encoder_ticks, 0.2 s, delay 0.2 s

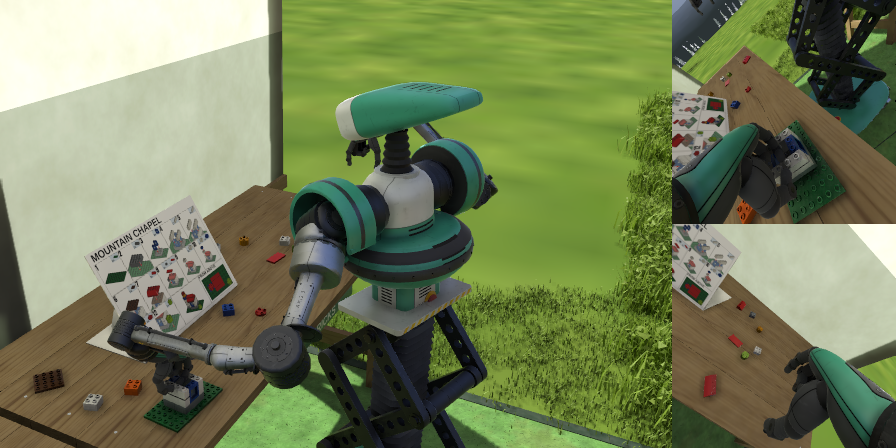R joints 23 60 13 117 75 -94 0, 440 -349 1093, 0 0 -100, 92 39 0, 49, tips 15 3 124, 15 91 125, 7 44 74, -10 40 66, -22 39 59. L joints -39 45 48 99 92 -96 -97, 209 504 838, -4 5 -100, -24 97 6, 4, tips 18 -33 107, 18 -59 108, 6 -45 63, -11 -43 56, -22 -42 51. Torso joints 285. Base. Camera -830 1089 1798, 62 -65 -43, -71 -70 3
2308,2725,2197,3383,2896,982,2046,49,15,3,124,15,91,125,7,44,74,-10,40,66,-22,39,59,1603,2561,2593,3179,3094,951,942,4,18,-33,107,18,-59,108,6,-45,63,-11,-43,56,-22,-42,51,285,0,0,2048

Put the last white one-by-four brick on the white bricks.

2308,2725,2197,3383,2896,982,2046,49,15,4,125,15,91,125,7,44,74,-10,40,66,-21,38,59,1603,2561,2595,3180,3094,949,943,7,18,-30,107,18,-60,108,6,-44,64,-11,-43,56,-22,-42,51,285,0,0,2048
